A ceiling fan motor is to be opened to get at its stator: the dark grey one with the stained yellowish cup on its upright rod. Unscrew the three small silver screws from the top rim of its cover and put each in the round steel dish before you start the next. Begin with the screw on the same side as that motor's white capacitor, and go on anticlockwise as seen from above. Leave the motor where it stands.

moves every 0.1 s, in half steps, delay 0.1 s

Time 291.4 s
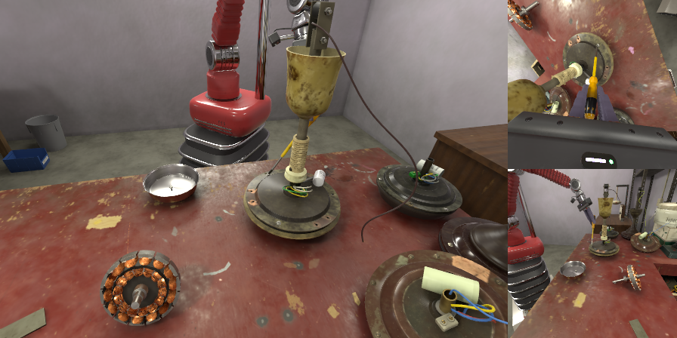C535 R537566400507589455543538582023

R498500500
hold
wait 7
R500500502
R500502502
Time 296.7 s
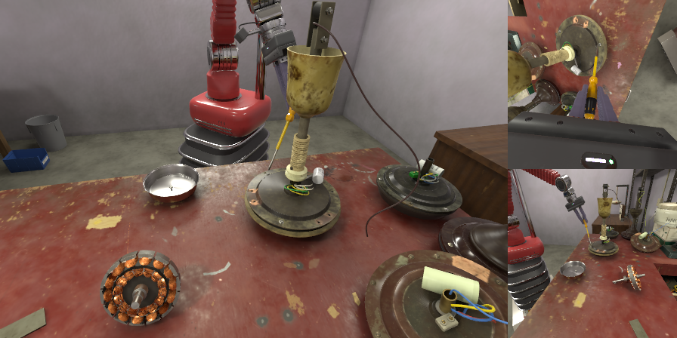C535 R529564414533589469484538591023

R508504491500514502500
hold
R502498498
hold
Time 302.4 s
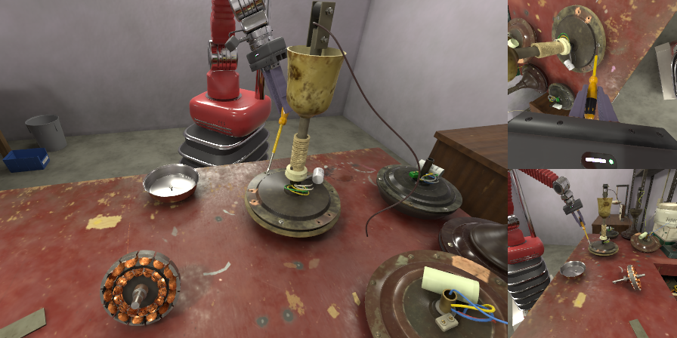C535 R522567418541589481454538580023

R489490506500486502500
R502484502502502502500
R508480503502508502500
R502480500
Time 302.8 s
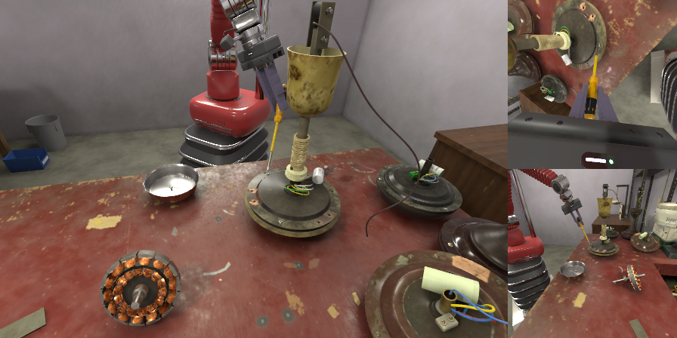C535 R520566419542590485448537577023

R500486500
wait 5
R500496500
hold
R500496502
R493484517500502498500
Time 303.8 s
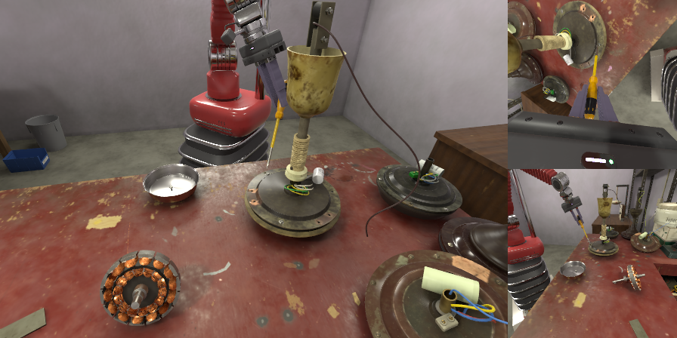C535 R520564419541590485448537577023

R487472530504506499500
R485474528511516498500
R491490515517522497500
R495500503521528496500
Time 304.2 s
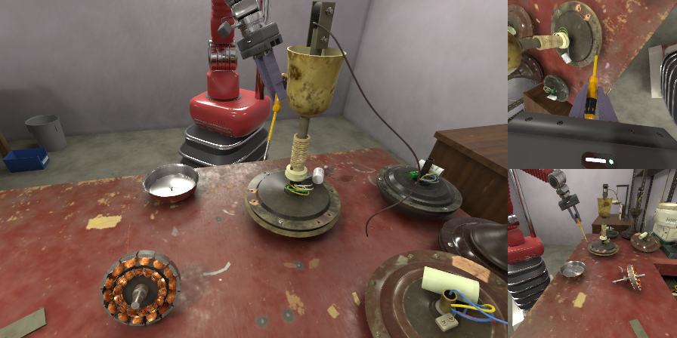C535 R518560424542590486455534583023

R496504499523530496500
R496506499523530496500
R496506499521530497500
R498506500521530497500
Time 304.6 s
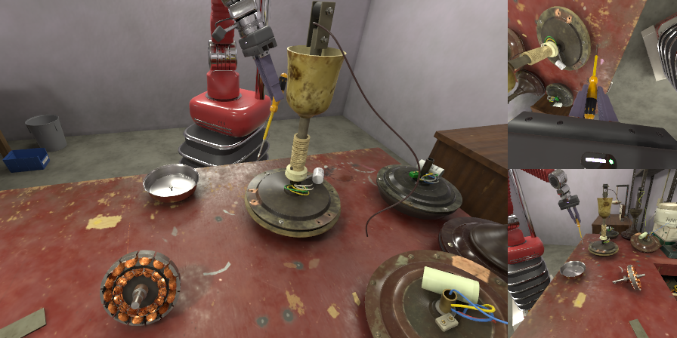C535 R517561424542590490472523593023

R498506500521530497500
R498506502523530498500
R496506501523530498500
R496504501521530497500
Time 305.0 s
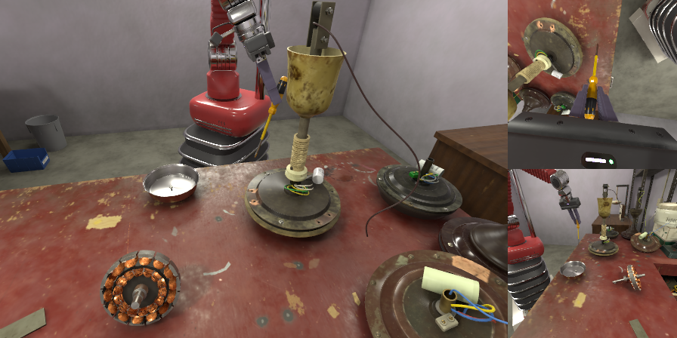C535 R517563424542591496496507600023

R498506502520530499500
R498506502522532500500
R497506504522532500500
R497504504522530500500
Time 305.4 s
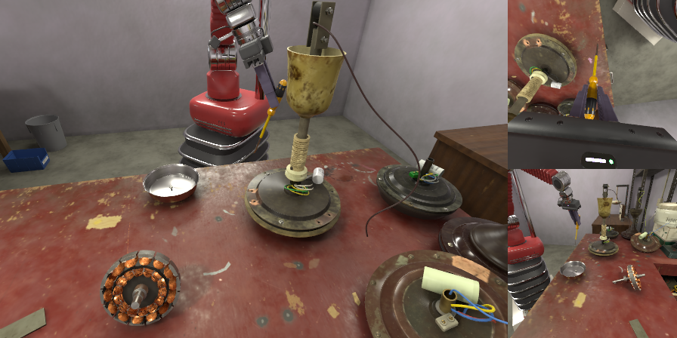C535 R516565424542591500518491598023

R497506504520530499500
R497508504522530500500
R497506506522530500500
R499506506522530502500
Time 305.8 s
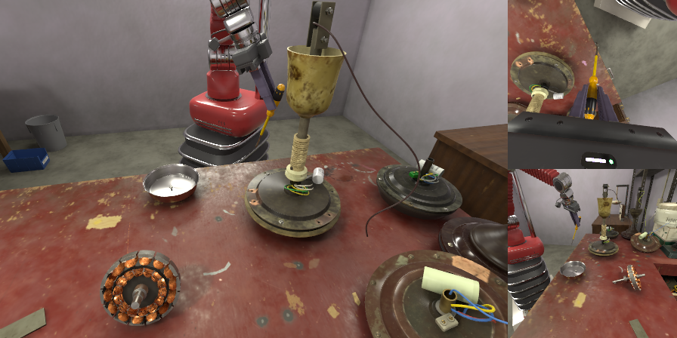C535 R515567425543590504536479591023

R499504506520530501500
R499506506522530502500
R497508506522532502500
R499508506522532502500
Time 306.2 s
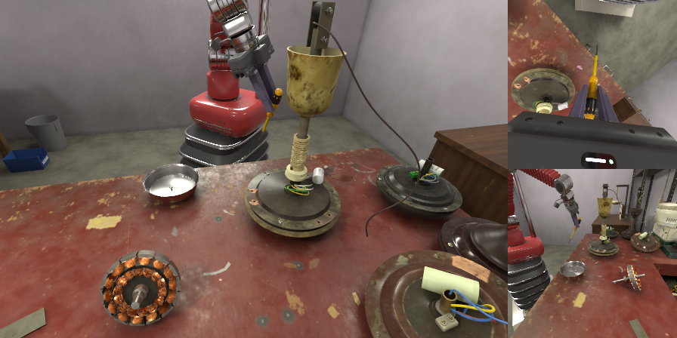C535 R515569426543590509557465574023

R499506508522530502500
R499508506522530502500
R499508506522530502500
R499508506522530502500
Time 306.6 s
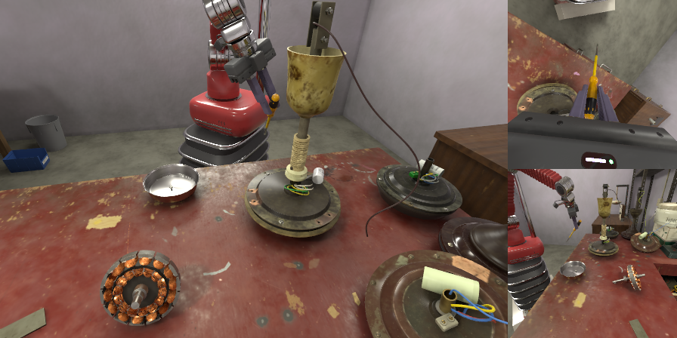C535 R515571427545588513572456554023

R499508506522530504500
R499510506522530504500
R501510504522530504500
R499512504522530502500
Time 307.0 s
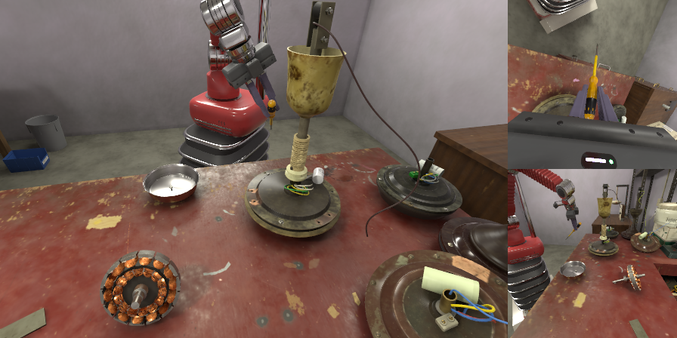C535 R515573428546587517582451530023

R501512504522530502500
R500512502522530504500
R500512502522530504500
R500514500522530504500
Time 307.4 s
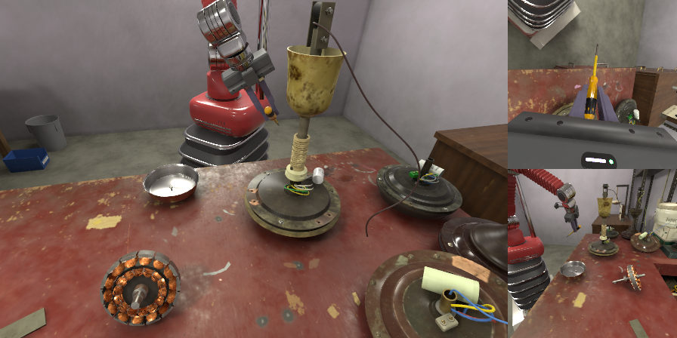C535 R515576429548585520586450507023

R502516500522530504500
R502516498522530504500
R500516498522530502500
R499518496522530502500
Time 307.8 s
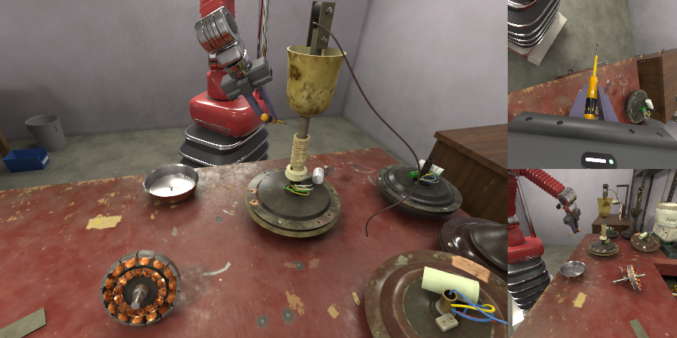C535 R515579429550583522586453481023

R499520496522530504500
R501520494522530504500
R501524492522530504500
R500524490522530502500
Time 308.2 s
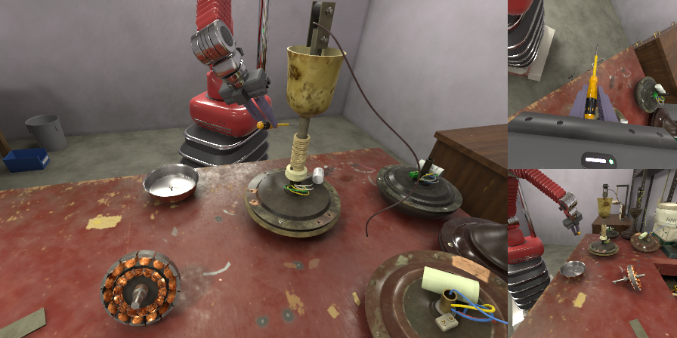C535 R515585428554580524579461453023

R500526490522530502500
R498526489522530502500
R498528487522530502500
R498530486524530502500
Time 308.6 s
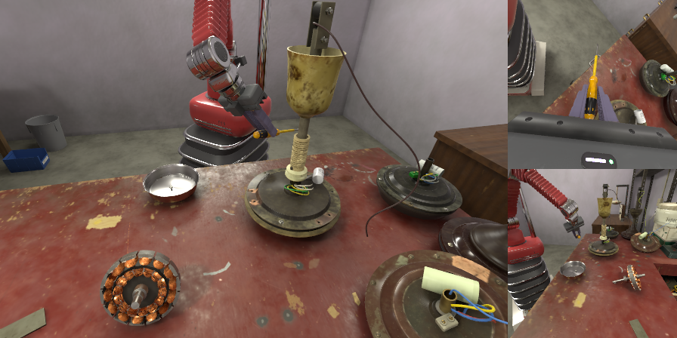C535 R515590425558577525567471432023

R498532486524530502500
R498532486522530502500
R496534485522530502500
R496536485522530502500
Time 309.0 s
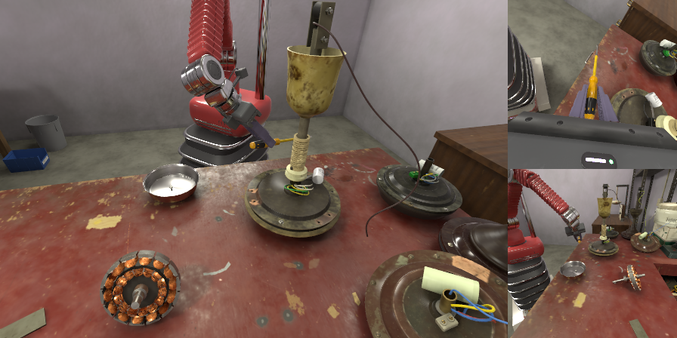C535 R514597423562575525553483417023

R497540483522528502500
R496552487518522503500
R497568491514516502500
R499568496
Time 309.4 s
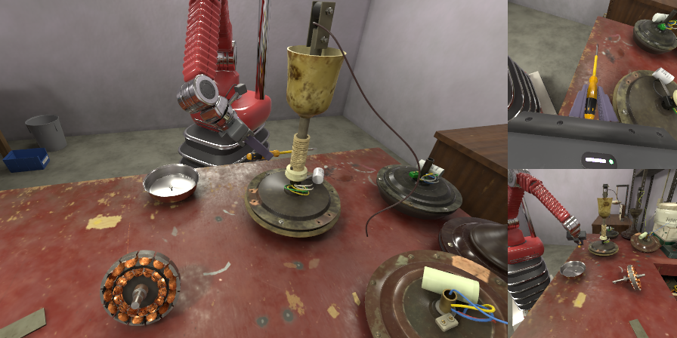C535 R513608420565572523535499406023

R500556498
R500532500
hold
hold
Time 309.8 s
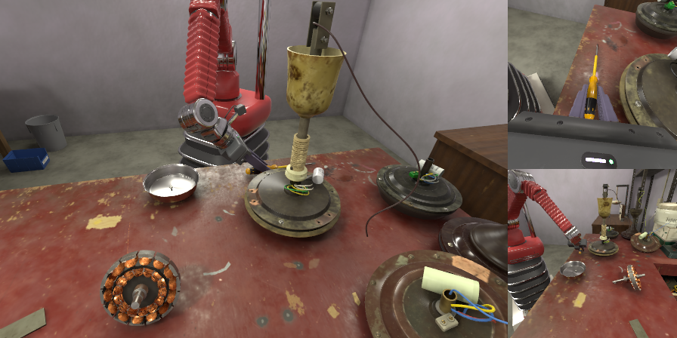C535 R513618419566571523533500406023

hold
R500498500500500500513
hold
hold
hold
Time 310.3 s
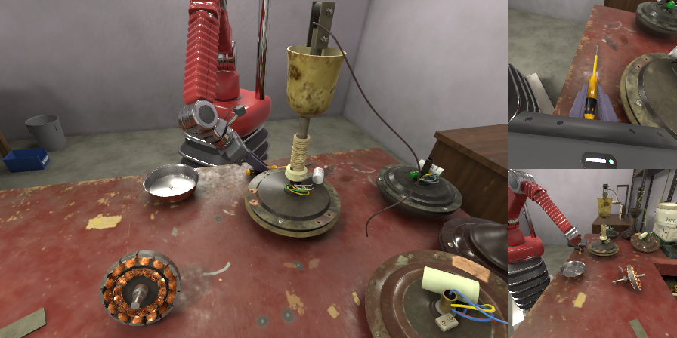C535 R513618419566571523533500406023

hold
hold
hold
hold
R500472502
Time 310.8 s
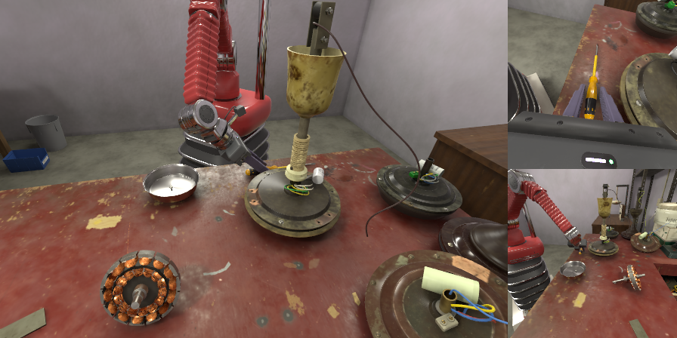C535 R513618419566571523533500406036

R500446502500500502479
R501436504496496510500
R503448507491490519500
R503466509488486524500
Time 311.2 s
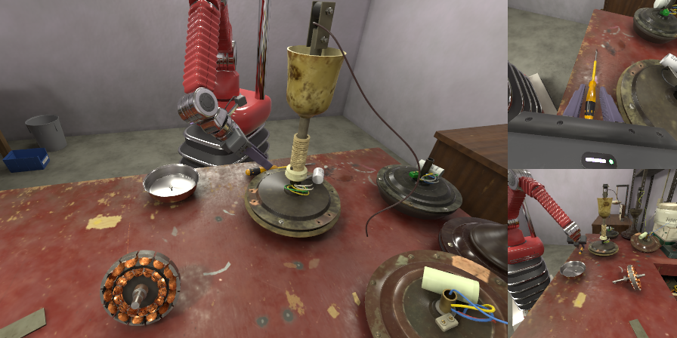C535 R513610419564573523534500406034

R499482508485484528500
R499490506483484529500
R498486502481484529500
R498484500481486527500
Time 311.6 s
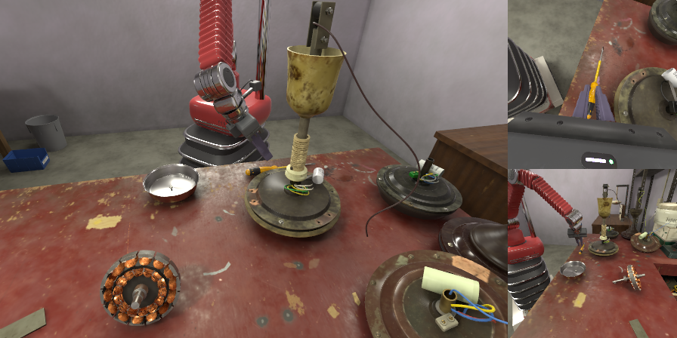C535 R513605421545587520545497411015

R498482498481486527500
R500480498479484527500
R501478496477484527500
R503478494478486525500
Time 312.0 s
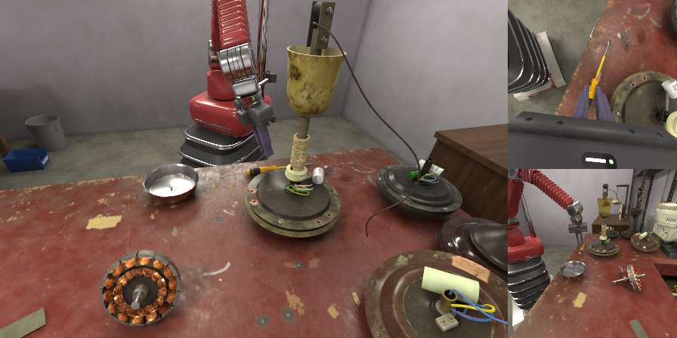C535 R513602420528595512554495416015

R505478495478486525500
R507478495478484525500
R509478497478484525500
R511482498476484522500
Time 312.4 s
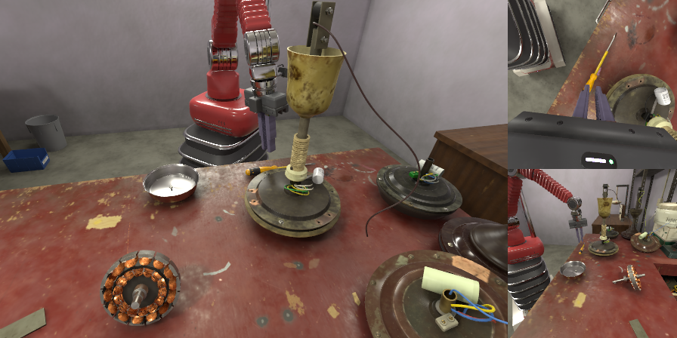C535 R514597419509600496565492424015

R512484500476484522500
R512488502476482522500
R513494506476482522500
R513500508476482520500
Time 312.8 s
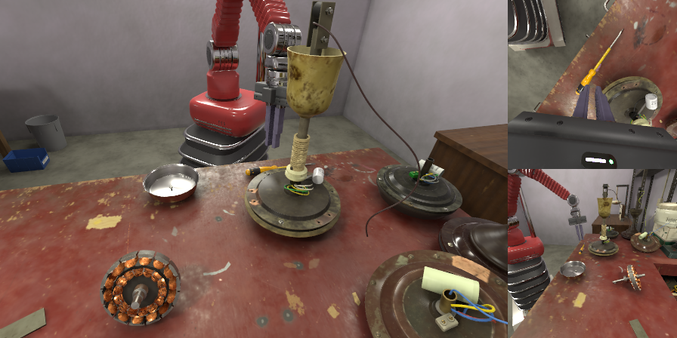C535 R516595419496598482574491433015

R511506508478480521500
R507510507478478521500
R503512505477478518500
R499514496477476516500
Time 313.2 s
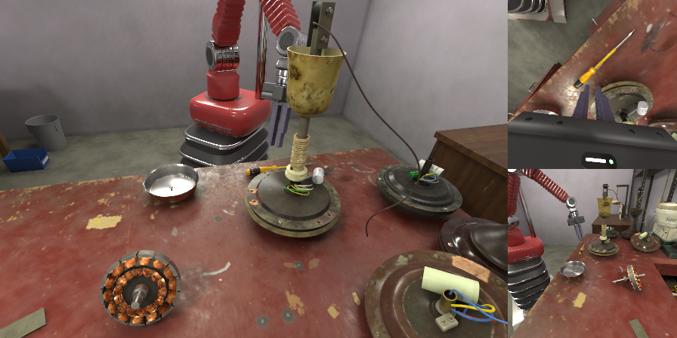C535 R519596420485592463585492447015

R496512487477476514500
R490508478478474512500
R487500467478472510500
R483492457480470511500
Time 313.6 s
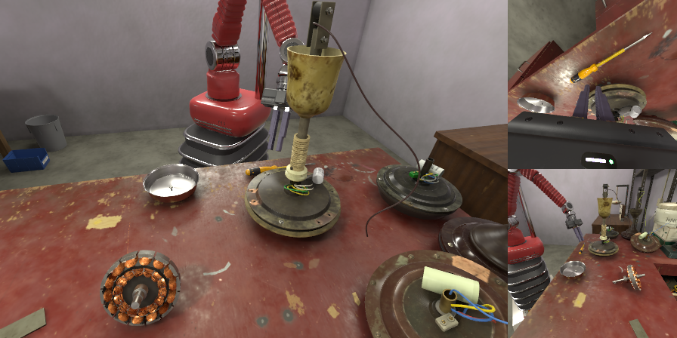C535 R518599417485583447593494464015

R480484450480470509500
R477478447482470509500
R477476445485470507500
R479484444486472508500
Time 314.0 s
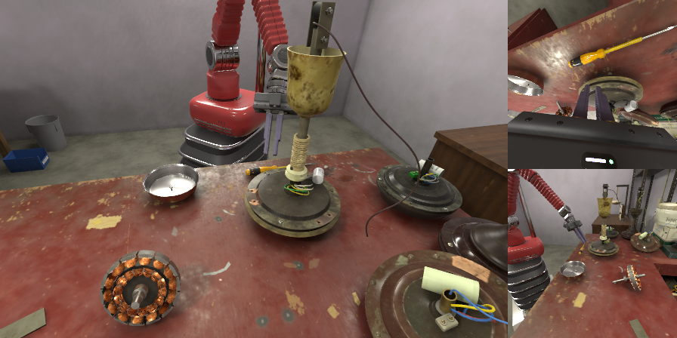C535 R514597409492576435598496483015

R485498445489476506500
R498514453493484505500
R506522463
R510516477
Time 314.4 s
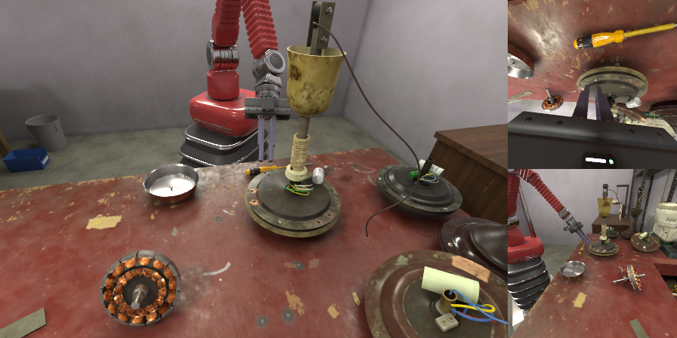C535 R512598397500571430600500500015

hold
hold
hold
hold
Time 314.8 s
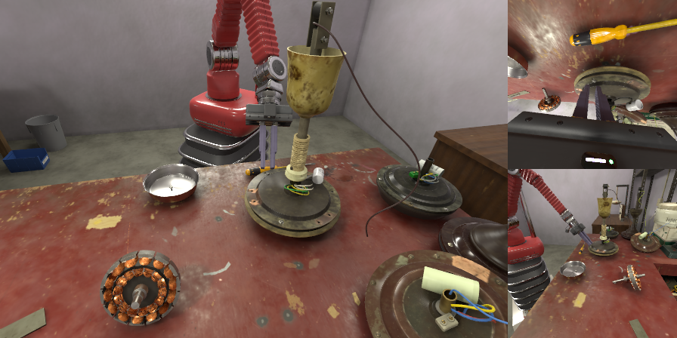C535 R513599395500571429600500500015

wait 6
R500506498
R503512494
R503516494
R502512498
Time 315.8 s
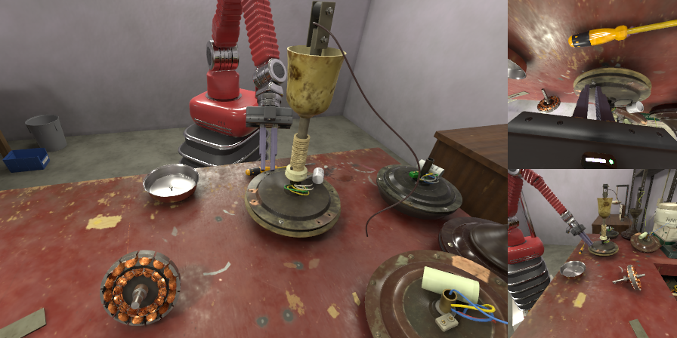C535 R513601394500571429600500500015

R500512500
R500508500
R500510500
hold
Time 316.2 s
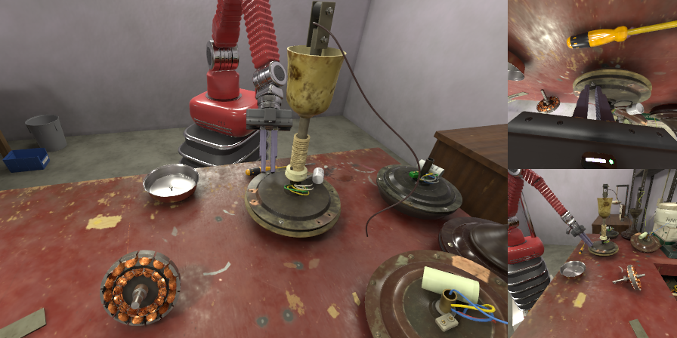C535 R513602394500570429600500500014

hold
hold
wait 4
R500502500498494502500
R500496500494486501500
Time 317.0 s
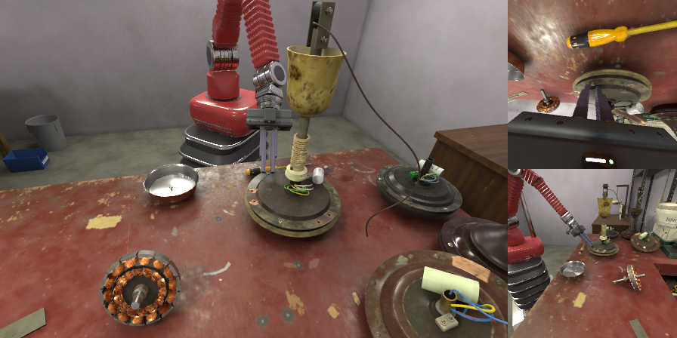C535 R513602394500570429600500500014

R500494500490482500500
R500496502490484500500
R502502502494490501500
R502506502
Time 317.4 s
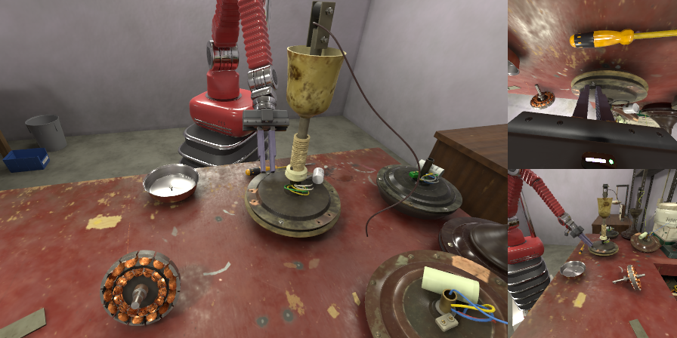C535 R513602394508565425599501511015

hold
R500500500
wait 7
R500500500
R500502500500500500485
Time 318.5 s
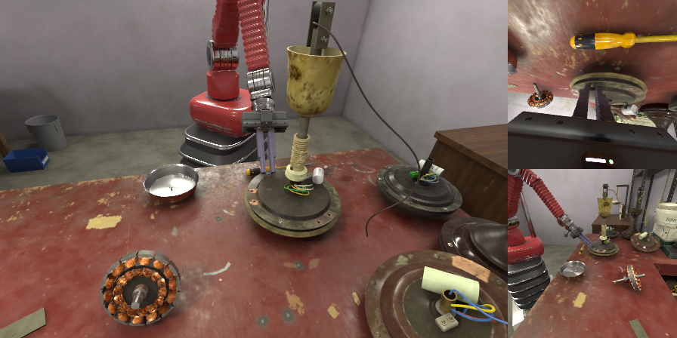C535 R513603395509565425599501512015

hold
hold
hold
R500502500
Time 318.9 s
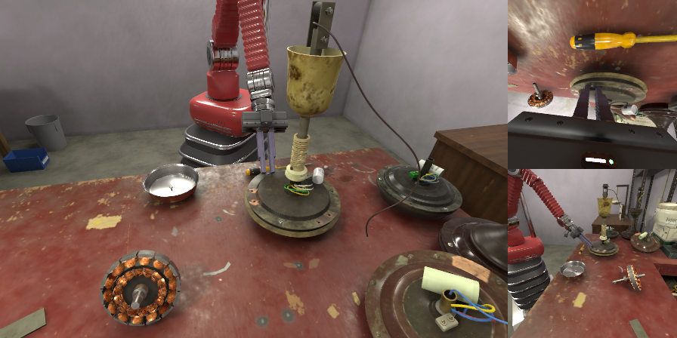C535 R513603395509565424599501512010

hold
hold
hold
R502502502
